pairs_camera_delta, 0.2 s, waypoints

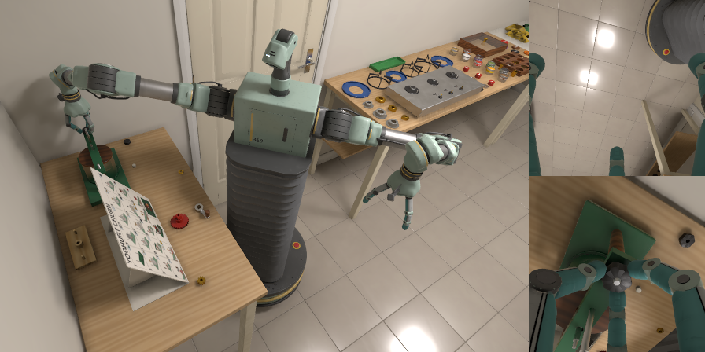R -738 -195 1374, -7 68 73, 87 -31 37, 25, tips 0 -21 146, 18 10 146, -18 11 146. L 413 96 1079, -8 68 73, -97 -22 10, 142, tips 0 82 147, 71 -41 147, -71 -41 147. Base. Camera 1113, 7 -68 -73

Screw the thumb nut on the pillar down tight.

R: position x=+0 y=+0 z=+0 rotation rx=+0.1 ry=-0.3 rz=-0.5 grip=+4 thumb thumb_x=+0 thumb_y=-3 thumb_z=+0 index index_x=+2 index_y=+1 index_z=+0 middle middle_x=-2 middle_y=+1 middle_z=+0 | L: position x=+0 y=+0 z=+0 rotation rx=+0.4 ry=+0.1 rz=-0.1 | base forward=-1 left=+0 turn_left=+0.0
